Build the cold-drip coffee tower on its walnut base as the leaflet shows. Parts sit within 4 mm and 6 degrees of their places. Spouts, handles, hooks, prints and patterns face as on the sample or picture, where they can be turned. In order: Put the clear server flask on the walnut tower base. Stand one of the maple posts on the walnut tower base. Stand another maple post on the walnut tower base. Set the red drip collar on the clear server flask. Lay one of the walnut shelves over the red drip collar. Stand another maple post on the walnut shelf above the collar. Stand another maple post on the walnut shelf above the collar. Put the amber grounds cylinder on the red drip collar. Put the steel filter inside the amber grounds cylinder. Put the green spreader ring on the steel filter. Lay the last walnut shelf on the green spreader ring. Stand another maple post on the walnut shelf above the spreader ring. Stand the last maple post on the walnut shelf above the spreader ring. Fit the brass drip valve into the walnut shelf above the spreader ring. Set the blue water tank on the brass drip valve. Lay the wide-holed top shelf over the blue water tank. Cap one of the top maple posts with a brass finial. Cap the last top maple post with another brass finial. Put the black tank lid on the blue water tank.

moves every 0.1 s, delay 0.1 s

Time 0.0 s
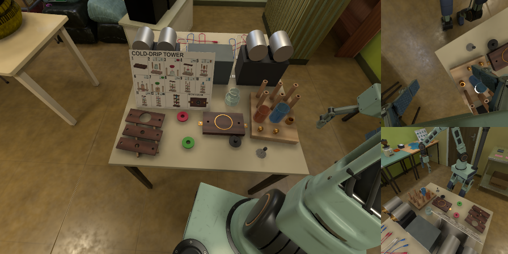C559 R626621320500600500405500532138e567503277

hold
B503497500
B512491500
B520484500
B523481500
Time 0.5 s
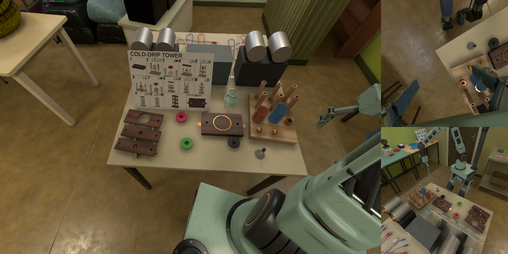C559 R626621320500600500405500532138e567503277

B518485500
hold
hold
hold
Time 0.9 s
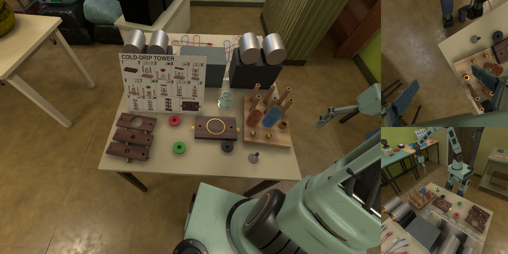C559 R626622320500600500405500532138e567503277

hold
hold
hold
hold
R500503500
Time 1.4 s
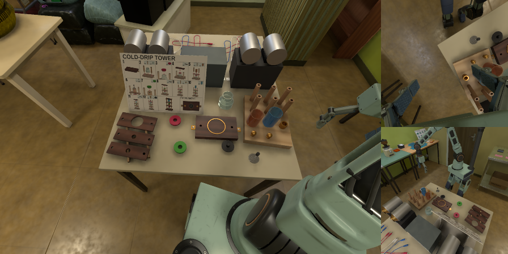C559 R626621320500600500405500532138e567503277

R500510500e500509500
R500518500e500518500
R500523500e500522500
R500524500e501522501
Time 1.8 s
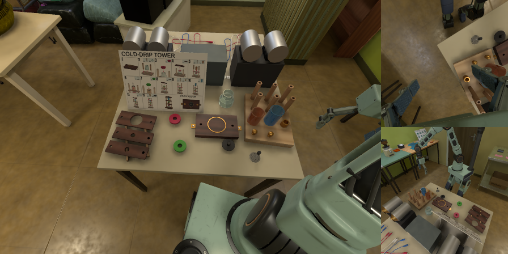C559 R626622320500600500405500532138e567503277

R500524500e501522501
R500520500e499521499
R500513500e497518497
hold
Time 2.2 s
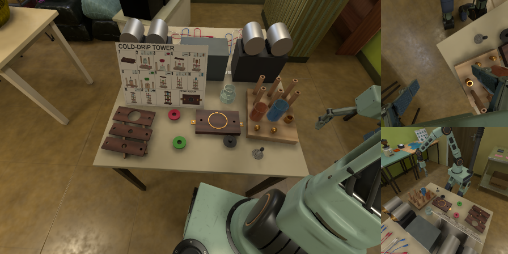C559 R626622320500600500405500532138e567503277

hold
hold
hold
hold
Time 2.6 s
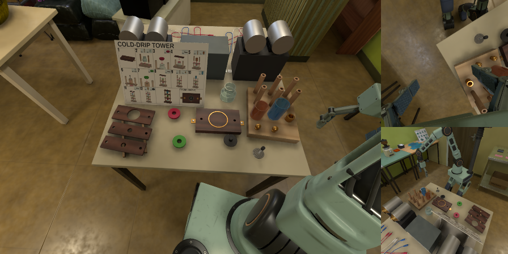C559 R626621320500600500405500532138e567503277

R498495502500500500460
R494489506500500500460
R484487517500501500460
R474488527500501500460
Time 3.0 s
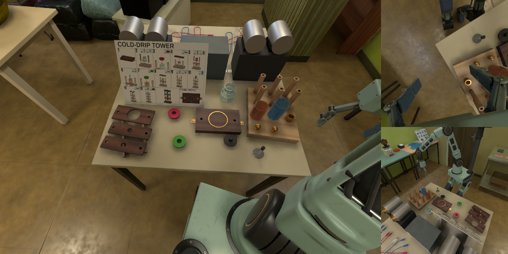C559 R622618323500600500405500532118e564502276

R466492536500502500461
R463497538
R461501540500502500500
R461502540500503500500
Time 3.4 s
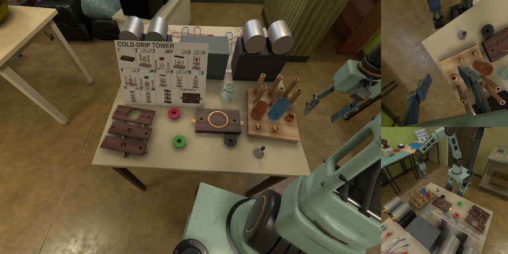C559 R607616339501600500406501535079e559502280

R462503539500503501500
R461504541501503501500
R461505540
R462505539500502500500
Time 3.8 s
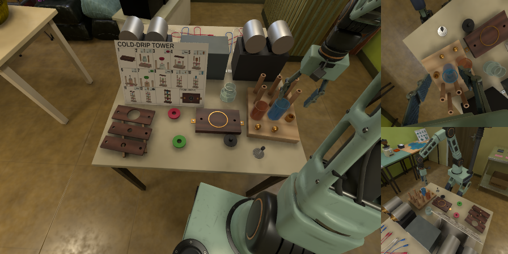C559 R590617356500600500408500539079e556505288

R461506540500503500500
R461508540501503500500
R462511539501502500500
R464514539501502501500
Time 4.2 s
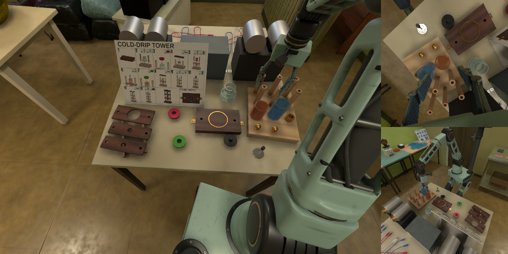C559 R574621374501600499409501543079e552510299

R465517539501502501500
R465518539501502500500
R466520538501503500500
R468523536501503500500
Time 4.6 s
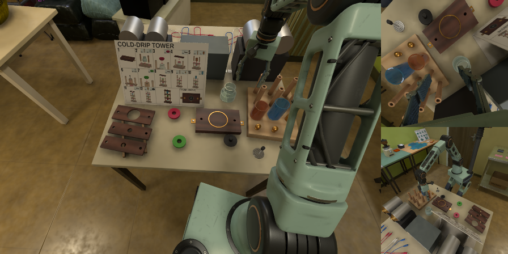C559 R558628391500600499411500546079e547520313

R473528531
R478530525501501500500
R488525515
R496517505
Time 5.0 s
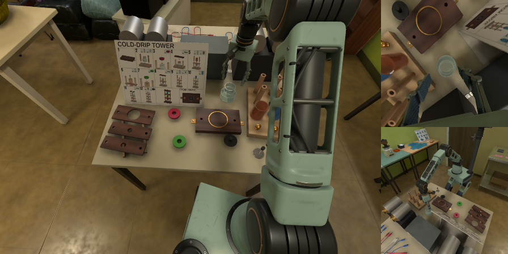C559 R549639401500600499412501548079e544530321

R500509501
hold
hold
hold
R500504500
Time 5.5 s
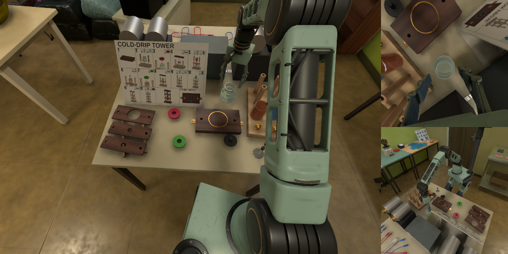C559 R549643402500600500412500548079e543533323

R500509500
R501516500
R501520500
R500518500
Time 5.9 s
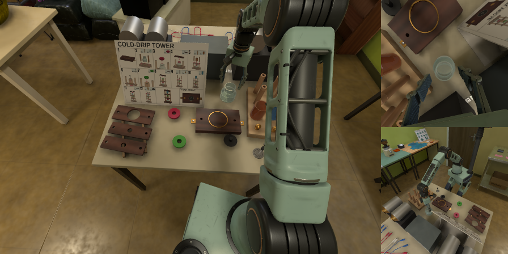C559 R549647402500600500412500548079e544535325

R500512500500500500460
R500506500500500500460
R500502500500500500460
R500501500500500500460
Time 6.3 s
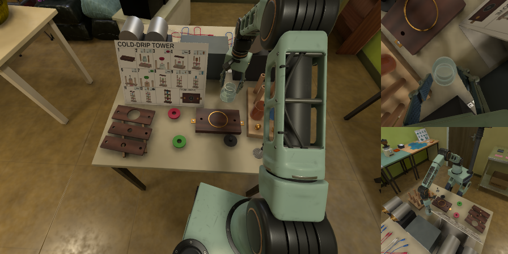C559 R549652402500600500412500548066e544537326

R500500500500500500460
R500500500500500500490
R500500500500500500490
R500500500500500500490
